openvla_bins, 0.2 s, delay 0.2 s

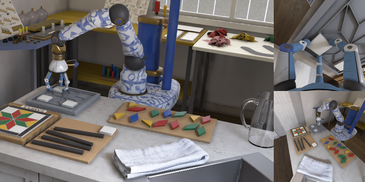R -391 -18 2052, -7 93 36, -10 35 -93, 59, tips 0 -37 146, 32 19 146, -33 19 146. Base. Camera 789, 7 -93 -36

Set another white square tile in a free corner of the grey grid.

128 128 128 128 128 128 122 128 125 128 131 130 128 125 130 128 128 128 128
